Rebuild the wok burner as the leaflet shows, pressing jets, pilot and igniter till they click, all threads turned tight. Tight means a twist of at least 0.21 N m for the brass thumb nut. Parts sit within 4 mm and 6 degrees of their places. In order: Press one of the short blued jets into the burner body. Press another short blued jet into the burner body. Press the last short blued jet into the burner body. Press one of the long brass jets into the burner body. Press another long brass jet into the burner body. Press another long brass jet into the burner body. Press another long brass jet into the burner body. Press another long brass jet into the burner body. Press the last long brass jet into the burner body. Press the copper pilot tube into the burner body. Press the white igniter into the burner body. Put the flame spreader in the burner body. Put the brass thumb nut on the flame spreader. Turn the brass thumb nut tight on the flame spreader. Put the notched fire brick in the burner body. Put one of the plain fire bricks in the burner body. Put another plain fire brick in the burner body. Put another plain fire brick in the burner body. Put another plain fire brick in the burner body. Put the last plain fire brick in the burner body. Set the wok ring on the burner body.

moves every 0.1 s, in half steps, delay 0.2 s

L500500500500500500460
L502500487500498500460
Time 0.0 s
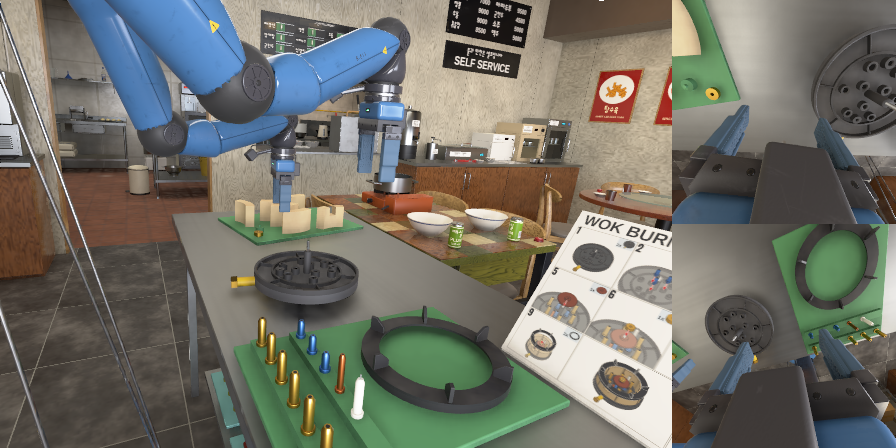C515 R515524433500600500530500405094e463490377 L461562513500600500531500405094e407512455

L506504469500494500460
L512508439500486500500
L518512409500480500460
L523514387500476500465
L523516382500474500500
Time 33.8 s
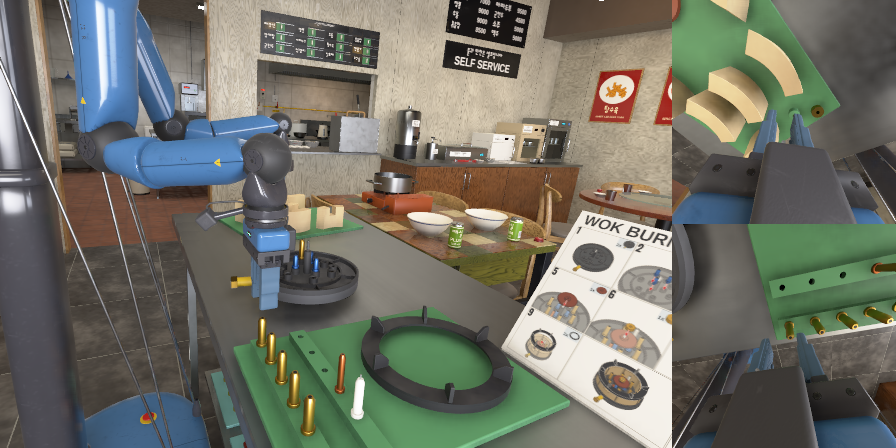C515 R470575395500600501545501410036e396517426 L451566569500600500477500403023e380513532

hold
hold
R500522500
R500544500500498500500
R501552501
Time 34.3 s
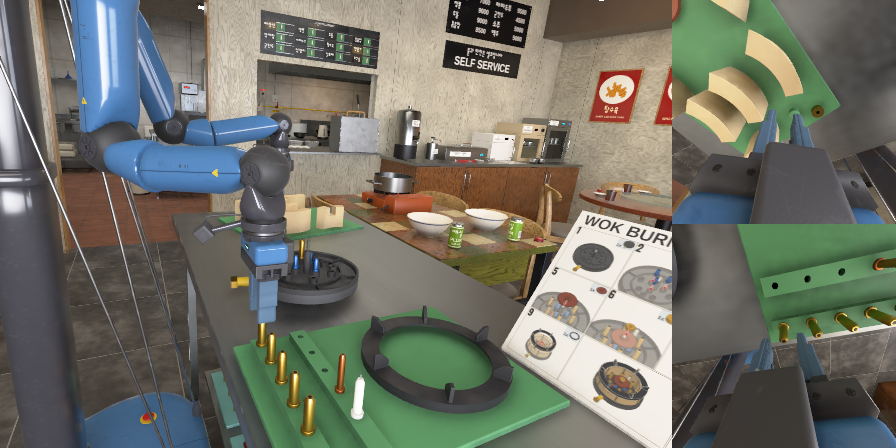C515 R470578393500600500544500410036e397518426 L451566569500600500477500403023e380513532

R501548501500500500464
R500532500
R500512500
R500502500
hold
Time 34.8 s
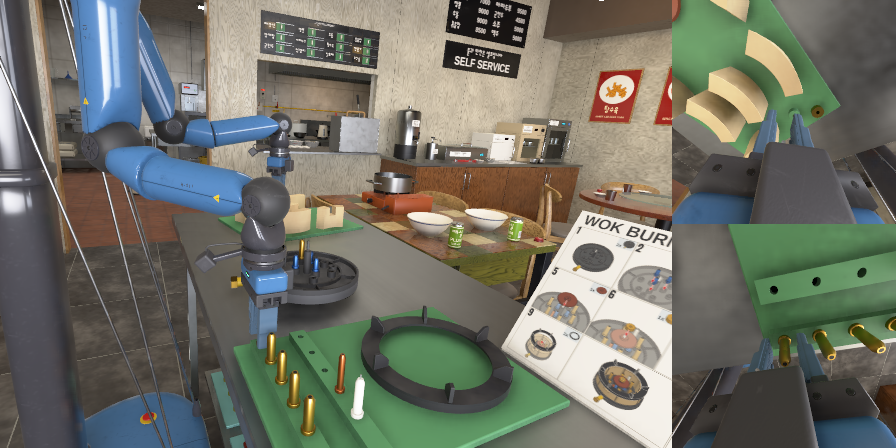C515 R470590394500600500545500411036e398518425 L451566569500600500477500403023e380513532

hold
hold
hold
hold
R500478500
R500456503
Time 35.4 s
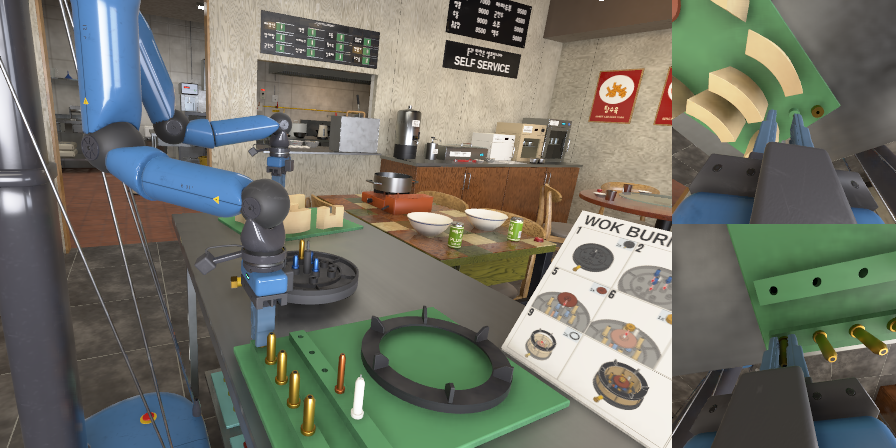C515 R470590394500600500545500411013e398518425 L451566569500600500477500403023e380513532

R500450517
R499456540500502500500
R497466578500504500500
R497476610501506501500
R498482626501506501500
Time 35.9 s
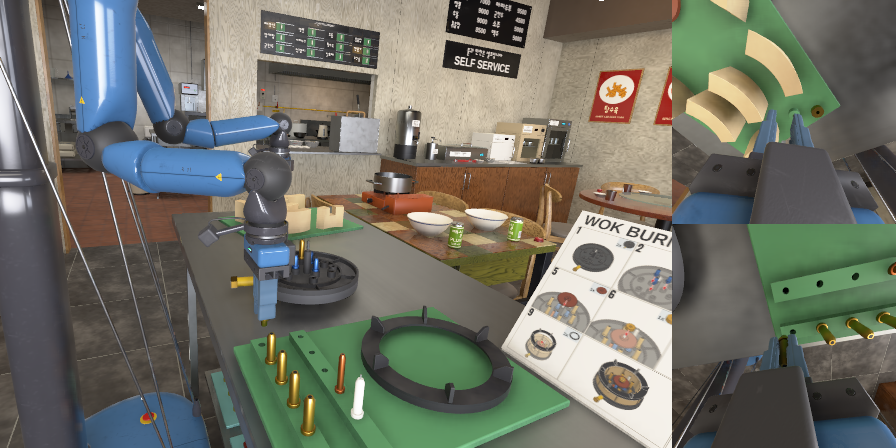C515 R470580400500600499544499410013e395517426 L451566569500600500477500403023e380513532

R498484632503508500500
R498486632503508500500
R498490632503508500500
R499492633503506500500
R499492633503506500500
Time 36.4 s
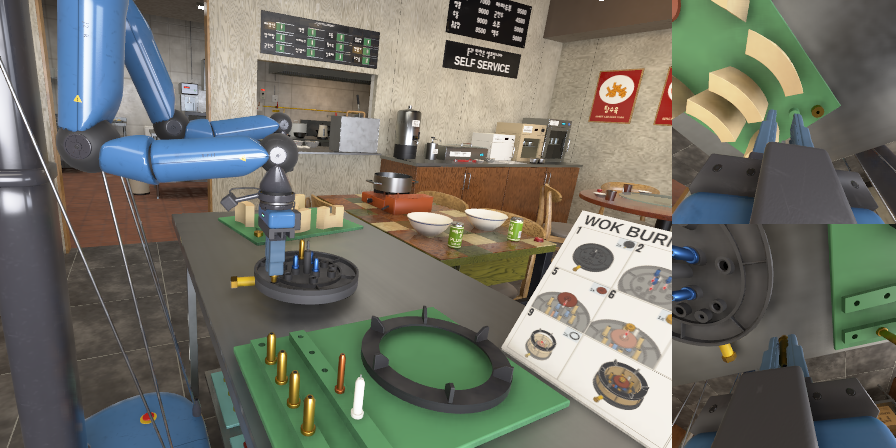C515 R469575438500600499537499407013e391517420 L451566569500600500477500403023e380513532

R498494632503508500500
R498500623503508500500
R499508592
R500514555501502501500
R499510525
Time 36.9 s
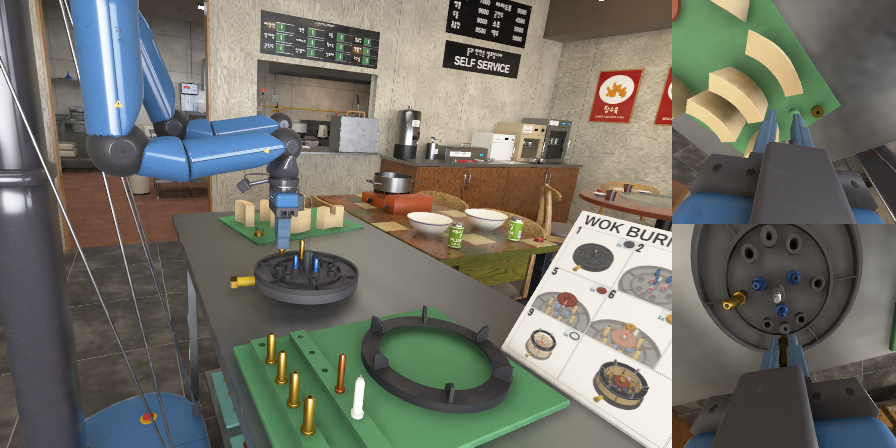C515 R468574469500600499532499405013e402518422 L451566569500600500477500403023e380513532

hold
R500500500
hold
R501504501
R503522500500502500500
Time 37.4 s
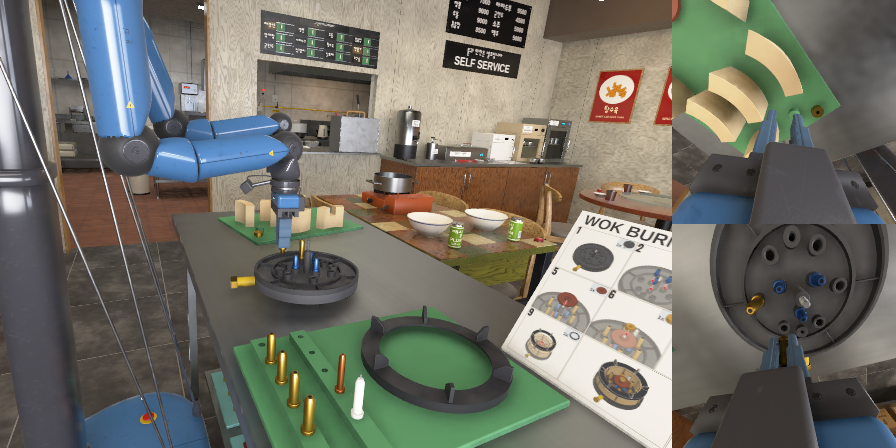C515 R468576474500600500532500405013e405518424 L451566569500600500477500403023e380513532

R504540499
R503542497501502499500
R501532499
R499526499
R499522499
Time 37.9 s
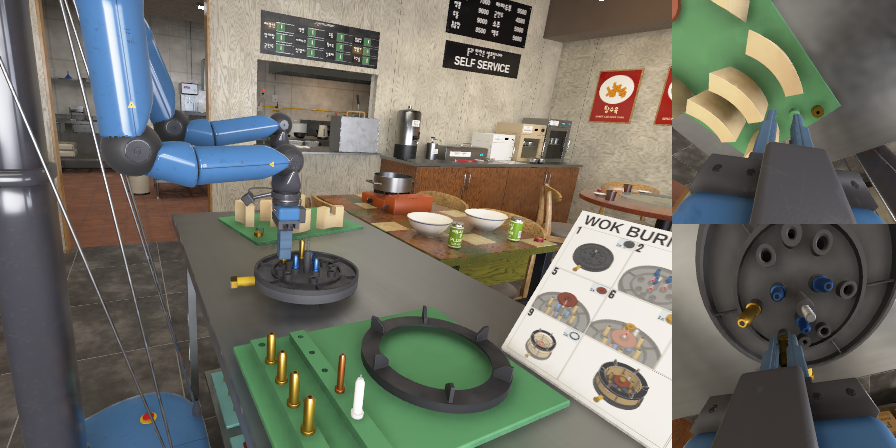C515 R469584474500600500530500405013e406518425 L451566569500600500477500403023e380513532

R500506497
R500494497
R499492499
hold
hold
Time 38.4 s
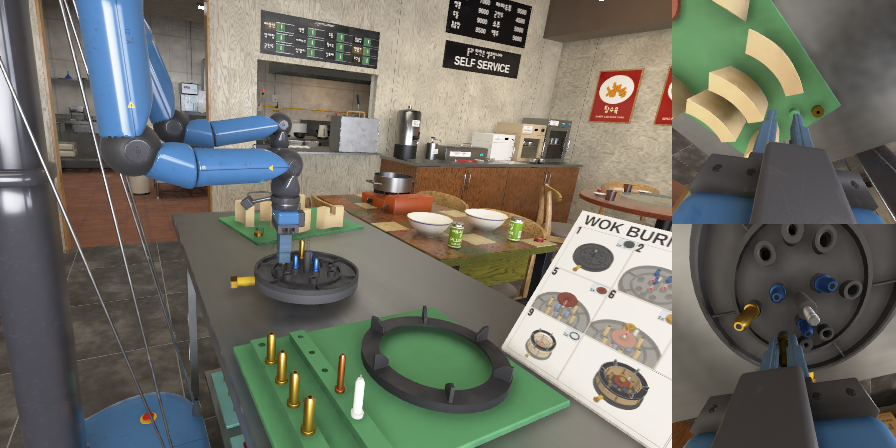C515 R469585474500600500530500405013e405518424 L451567570500600500477500403023e380513532

hold
R501494499
R501498499500500500510
R501500499500500500509
hold
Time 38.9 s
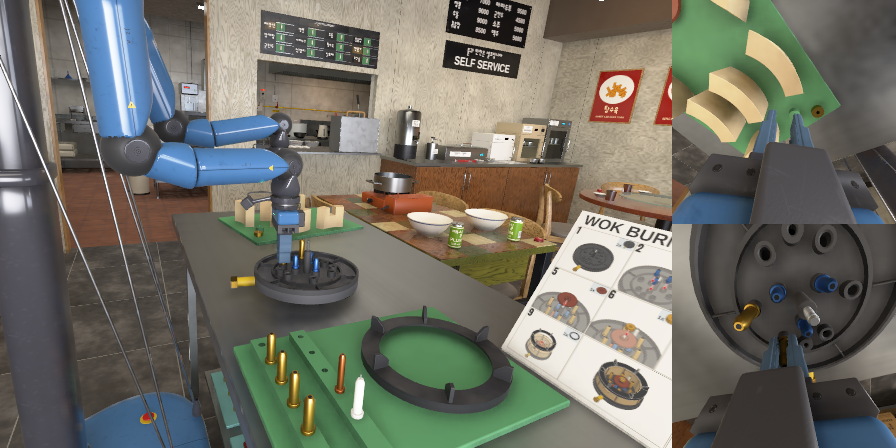C515 R469585474500600500530500405013e406518425 L451566569500600500477500403023e380513532

hold
R500496500
R497478500
R497456500
R499434501
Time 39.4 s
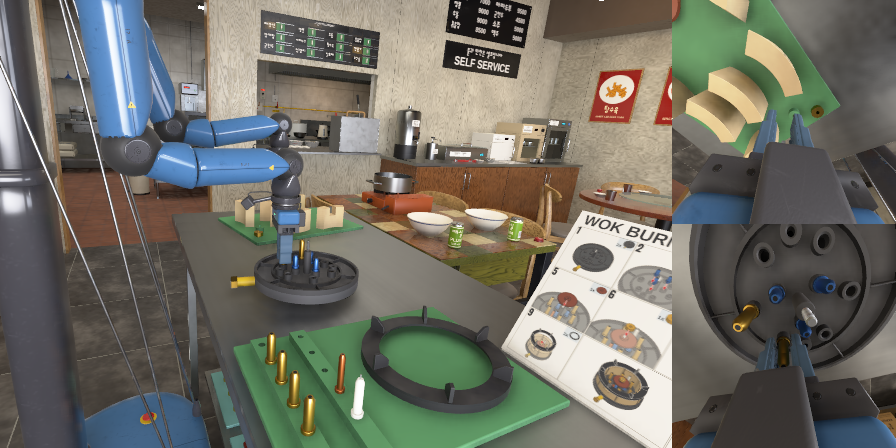C515 R469585473500600500530500405022e406518425 L451566569500600500477500403023e380513532

R499424496
R502442476500498500500
R504470449499496501514
R507490414499496501500
R507498386500496500500
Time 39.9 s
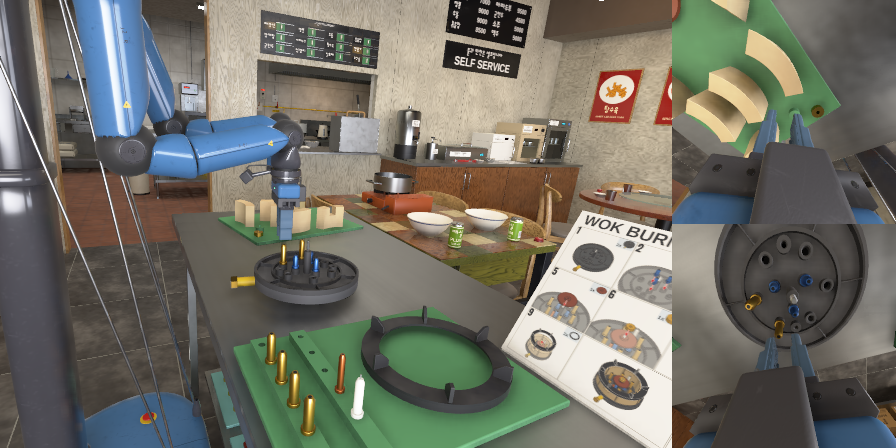C515 R469569470501600501531500405022e404518424 L451566569500600500477500403023e380513532

R508500374499494499500
R508500371499494499500
R508500371497494500500
R508500371497494500500
R508502371497494500500
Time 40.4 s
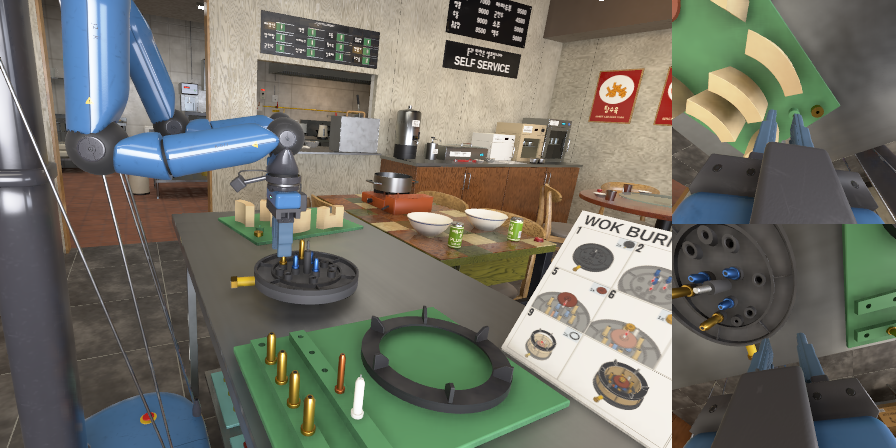C515 R472568435500600501536501407036e393517421 L451566569500600500477500403023e380513532

R509504370497494500500
R509508370497494500500
R509512370497494500500
R509522376497494500500
R509530387497494500500
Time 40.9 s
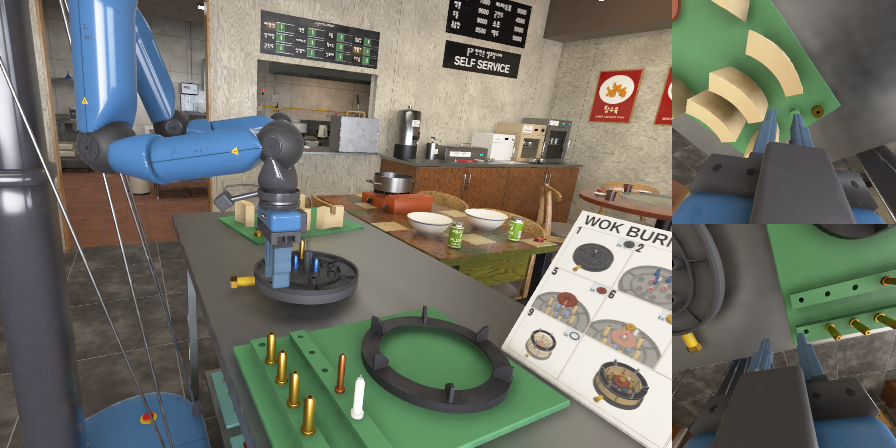C515 R474570400500600501542501409036e398518425 L451566569500600500477500403023e380513532

R505536421
R504536458497498500500
R500524483
hold
R500500500
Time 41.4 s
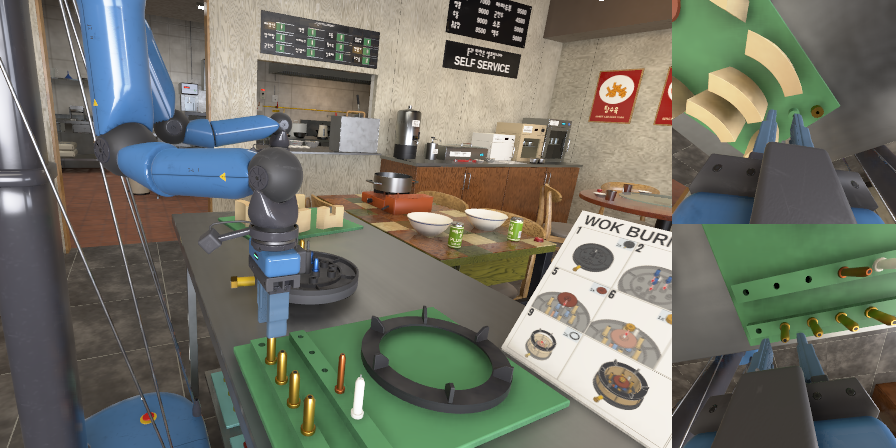C515 R476578382500600500545500411036e406518422 L451566569500600500477500403023e380513532

hold
R500504500
R501522501
R501542501
R501550501
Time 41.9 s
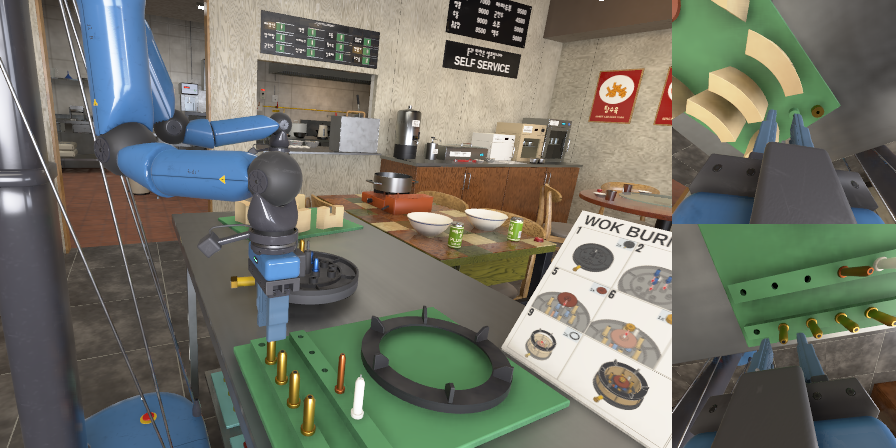C515 R476580382500600500545500411036e406518422 L451566569500600500477500403023e380513532

R500546503500500500464
R499530501
R500512500
hold
R500500500
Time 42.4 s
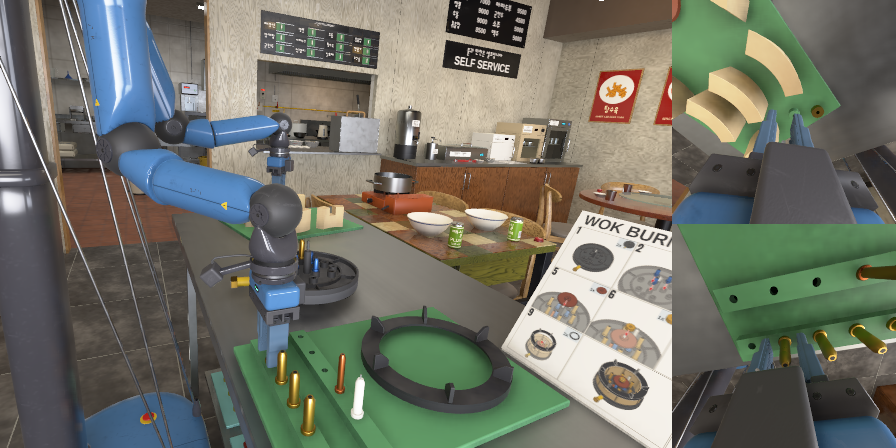C515 R476590383500600500545500411035e407518421 L451566569500600500477500403023e380513532

hold
hold
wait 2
R500478500
R500458503
R502450517
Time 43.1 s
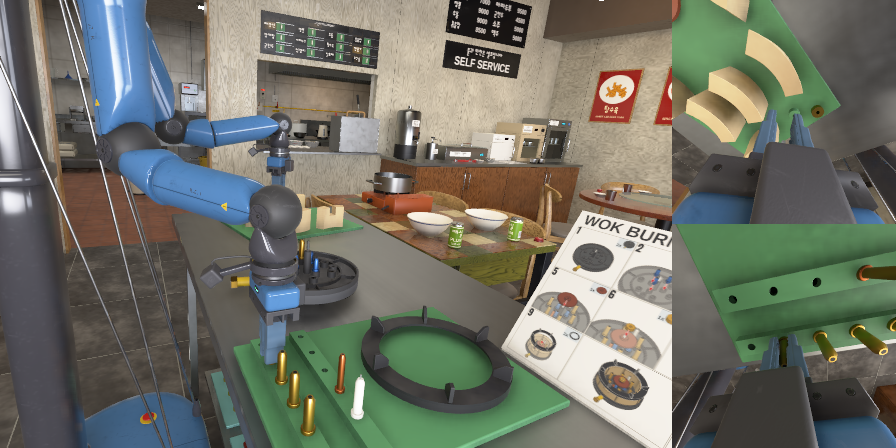C515 R476590383500600500545500411013e407518421 L451566569500600500477500403023e380513532

R506450538
R514456573500502500500
R520464605501504501500
R522470619501506501500
R524474624501506499500
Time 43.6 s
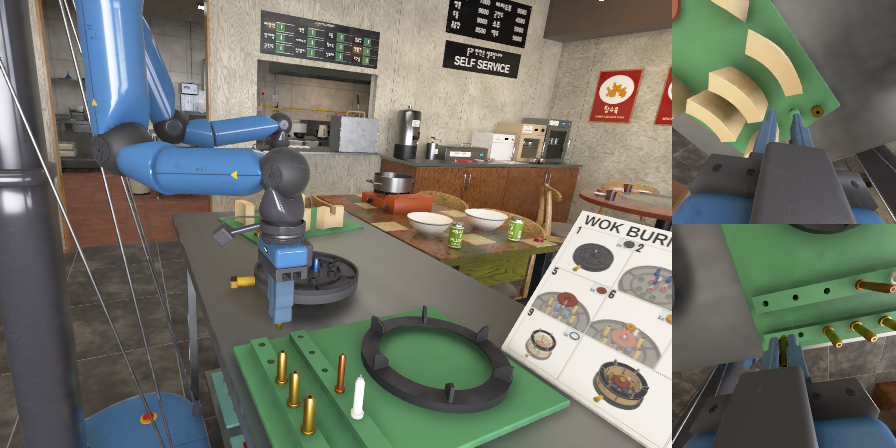C515 R478577395500600499544499410013e403518423 L451566569500600500477500403023e380513532

R524476627503506500500
R524478627503504500500
R525478625503504500500
R526478627503506500500
R526480627503506500500
